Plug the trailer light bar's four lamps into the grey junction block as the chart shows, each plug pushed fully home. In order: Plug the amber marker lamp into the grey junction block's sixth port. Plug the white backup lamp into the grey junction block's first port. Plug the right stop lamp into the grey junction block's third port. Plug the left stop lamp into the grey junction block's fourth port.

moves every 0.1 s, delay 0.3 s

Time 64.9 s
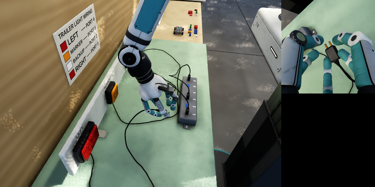C542 R525627370548587489415549520039t500473646i525492646m518521647r482522647l474492647e545484380

R533500542502500505500
R533500542501500505500m488499496
R533500542501500505500m487499496r513499497
R533500543501500505500
R533500543501500505500
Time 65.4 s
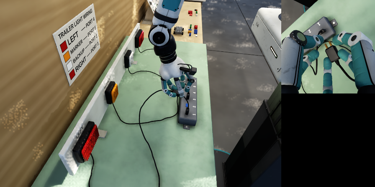C542 R544624395537593492410537521039t500473646i525492646m517522647r483522647l474492647e554471394

R533501543500500506500m487499496r514498496
R532504542500500508500m486499496
R531510540501500511500
R526516535503500513500r514497495
R518522526504500515500r515497495
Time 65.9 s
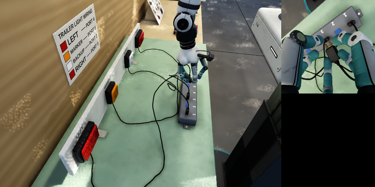C542 R561625418526596492406527521039t500473646i525492646m517522647r483523647l474492647e563465412

R510526516504500515500m485499495
R505527509505500515500r515497495
R500527507505500516500
R501529506505500516500r516497494
R501529505505500515500m484498495
